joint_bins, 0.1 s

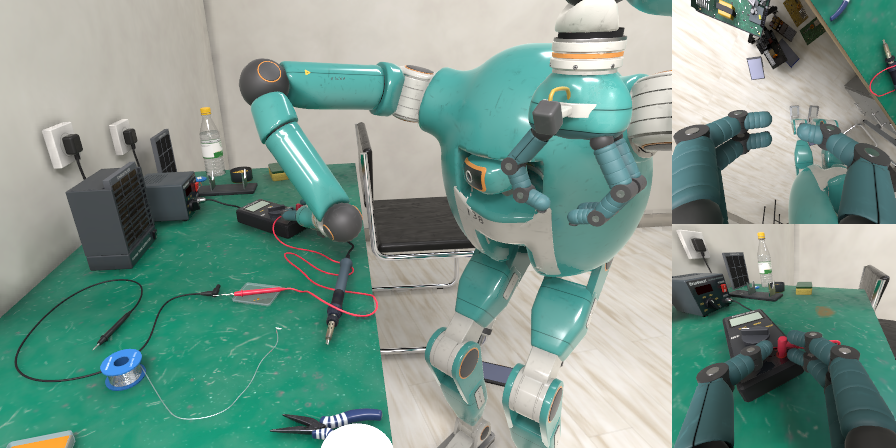R joints 127 54 -133 123 -79 112 110, 309 -388 57, -34 -92 -22, -94 34 1, 15, tips 0 -21 145, 12 12 146, -12 11 147. L joints 141 82 -83 111 -63 98 -32, 450 218 246, 0 -1 -100, -5 -100 1, 24, tips 0 22 130, 12 -20 131, -12 -19 130. Torso joints 338. Camera 927 376 451, -63 -66 -41, -71 71 -6

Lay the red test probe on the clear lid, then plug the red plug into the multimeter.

128 128 128 128 128 128 128 56 128 130 128 128 129 128 128 129 128 128 128 128 128 128 128 128 49 128 128 128 128 128 128 128 128 128 128
